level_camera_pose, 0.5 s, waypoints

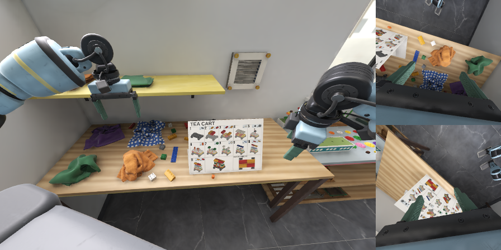R 323 286 278, 13 97 19, -53 23 -81, 75. L -244 245 394, 1 100 0, -99 1 -12, 110. Base. Head 17 37. Camera 648, 0 59 80, 100 0 0
R581571320513597519447523419075 L439561348501600500401501488110 B500500500 E500500

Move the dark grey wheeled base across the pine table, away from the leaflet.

R581572320513597519447523419075 L439561349501600500401501488110 B550448560
